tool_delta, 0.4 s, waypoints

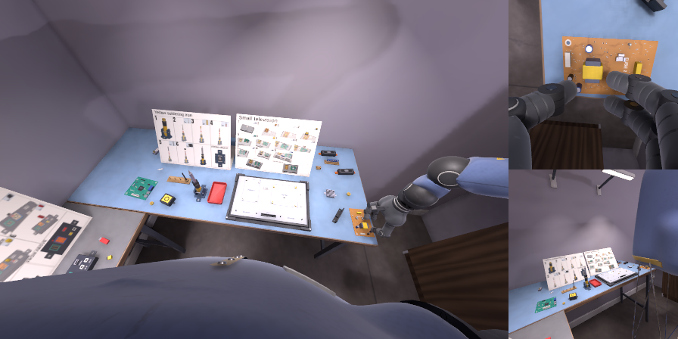R 509 734 242, 0 100 -1, 11 1 99, 31, tips 0 -30 176, 15 24 177, -15 24 177. Base. Head 14 54. Camera 1575, 0 81 58, 100 1 0

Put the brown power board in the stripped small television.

R513500520500500498501t500502501i500502501m500502501
